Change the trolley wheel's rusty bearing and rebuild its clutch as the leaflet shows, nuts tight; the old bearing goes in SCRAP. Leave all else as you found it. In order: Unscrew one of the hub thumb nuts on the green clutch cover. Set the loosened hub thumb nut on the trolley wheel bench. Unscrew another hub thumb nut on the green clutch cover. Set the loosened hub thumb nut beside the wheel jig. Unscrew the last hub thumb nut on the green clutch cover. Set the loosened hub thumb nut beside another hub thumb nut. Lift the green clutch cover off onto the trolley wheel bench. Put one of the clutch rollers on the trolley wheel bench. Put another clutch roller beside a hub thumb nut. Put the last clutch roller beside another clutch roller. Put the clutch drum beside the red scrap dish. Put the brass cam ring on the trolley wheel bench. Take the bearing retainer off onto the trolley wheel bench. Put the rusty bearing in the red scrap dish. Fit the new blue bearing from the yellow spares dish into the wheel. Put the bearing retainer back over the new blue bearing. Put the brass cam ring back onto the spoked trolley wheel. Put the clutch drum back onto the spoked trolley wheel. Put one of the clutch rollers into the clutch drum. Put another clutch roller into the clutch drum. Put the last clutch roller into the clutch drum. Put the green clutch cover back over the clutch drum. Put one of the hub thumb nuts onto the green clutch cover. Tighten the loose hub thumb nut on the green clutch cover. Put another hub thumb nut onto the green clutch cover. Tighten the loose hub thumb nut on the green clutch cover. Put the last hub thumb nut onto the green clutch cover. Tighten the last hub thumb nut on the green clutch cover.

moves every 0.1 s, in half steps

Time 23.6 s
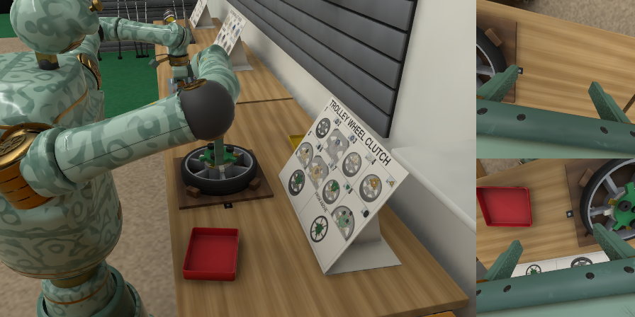C530 R485618459501600499482501598110e486559387 L450629566499600500482500598110e379569579

hold
R498494499 L498494499e499480497
R498478499e489470500 L498480499e499442491
R496462499e483448500 L496462499e500410485
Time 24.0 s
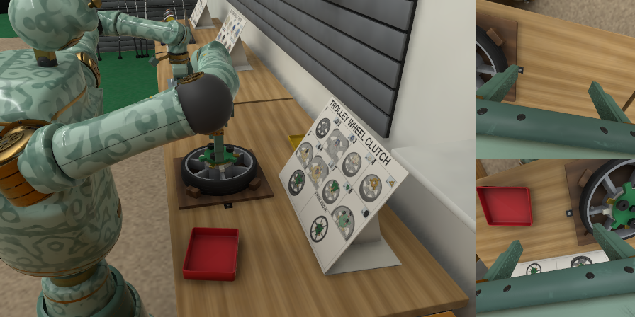C530 R484615459501600499482501598110e486556387 L450626566499600500482500598110e379564578

R496450499501500498500e480440501 L496448499e502394479
R498452499e483446500 L498450499e503406482
R500458500e487452501 L500458500e504422484
R500462500e487456501 L502462501e505432487
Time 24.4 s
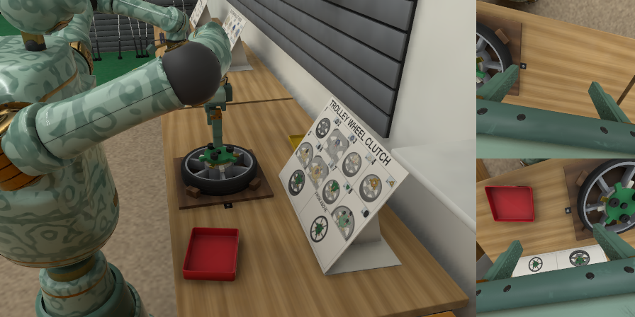C530 R484605459501600500482501598110e482544387 L450616566499600500482499598110e380544574

R500464500e489460500 L500464500e504438489
R501464498e489460500 L499464497e507436488
R501472498e490462503 L501470498e511438489
R500488500499500502500e495476502 Le512454492
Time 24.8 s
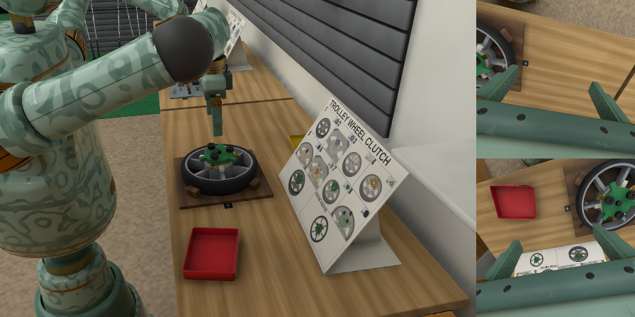C530 R484599459501600500482501598110e479536387 L450610566499600501482499598110e382530571

hold
hold
hold
hold
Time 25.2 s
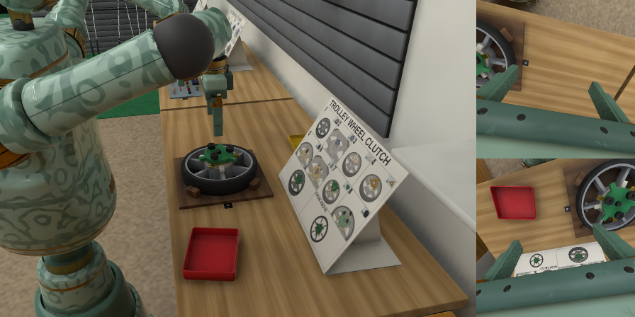C530 R484599459500600499482501598110e479535387 L450610566500600500482500598110e383528571

R499504491500528500496
R501512486502558501489
R502520479502586501500
R501524475500604500493
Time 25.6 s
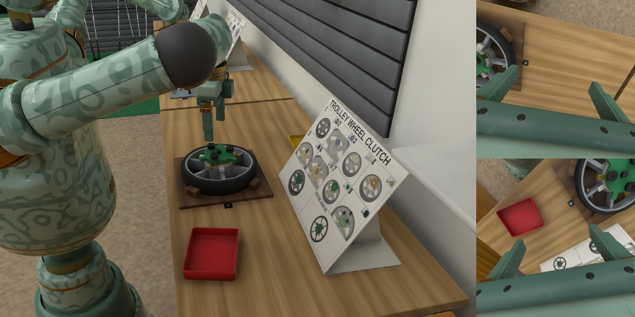C530 R485602456500600500520500598099e480537384 L450610566500600500482500598110e383528571

R502524473500612500500
R502524473500614500492
R502526473499614502500
R502526473499616502493
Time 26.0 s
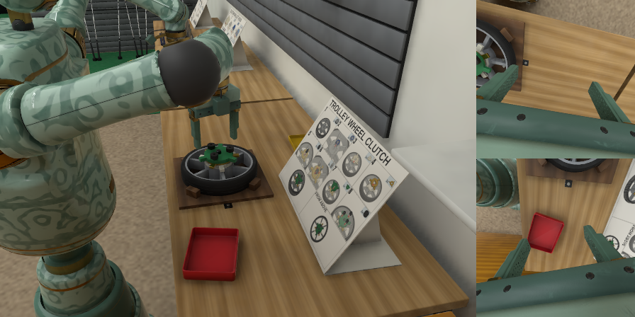C530 R486608450500600500592500540077e482542379 L450610566500600500482500598110e383528571

R500526472500616500500
R500526472500616500493
R500526472499614502500
R502526473499614502493
